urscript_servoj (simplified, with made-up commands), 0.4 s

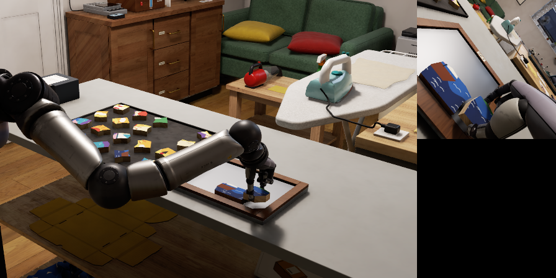R joints 135 128 74 82 -102 -74 -29, 243 -638 893, 0 0 -100, 96 -29 0, 27, tips 12 11 105, 12 64 105, 5 38 53, -8 36 47. Torso joints 741. Base. Camera -913 -849 1522, 88 26 -39, 29 -96 3
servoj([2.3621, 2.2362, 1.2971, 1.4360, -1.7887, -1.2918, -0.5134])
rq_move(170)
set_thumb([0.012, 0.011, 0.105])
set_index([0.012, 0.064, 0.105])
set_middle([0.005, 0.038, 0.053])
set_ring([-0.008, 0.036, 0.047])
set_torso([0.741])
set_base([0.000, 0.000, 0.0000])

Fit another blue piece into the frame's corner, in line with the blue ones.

servoj([2.3611, 2.2370, 1.2860, 1.4367, -1.7868, -1.2884, -0.5076])
rq_move(220)
set_thumb([0.013, 0.024, 0.103])
set_index([0.014, 0.052, 0.103])
set_ring([-0.008, 0.035, 0.047])
set_base([0.000, 0.000, 0.0001])
